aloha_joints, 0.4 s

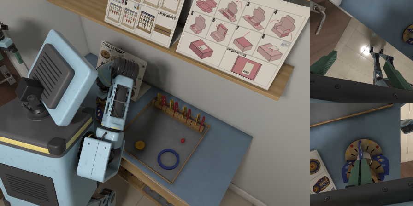R joints 145 2 -141 99 -48 45 172, 460 -51 164, 0 1 -100, -94 35 0, 3. L joints 167 66 -114 100 -63 115 -145, 377 414 463, 0 1 -100, 0 -100 -1, 110. Torso joints 463. Base. Camera -287 -538 1157, 63 17 -76, 26 -97 0
[2.914, 1.159, -1.989, 1.745, -1.100, 2.016, -2.533, 1.00, 2.524, 0.035, -2.468, 1.724, -0.833, 0.781, 3.001, 0.02, 0.463, 0.000, 0.000, 0.000]

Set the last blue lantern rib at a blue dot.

[2.914, 1.158, -1.990, 1.743, -1.100, 2.015, -2.534, 1.00, 2.506, 0.024, -2.481, 1.721, -0.844, 0.759, 3.009, 0.00, 0.463, 0.000, 0.000, 0.000]
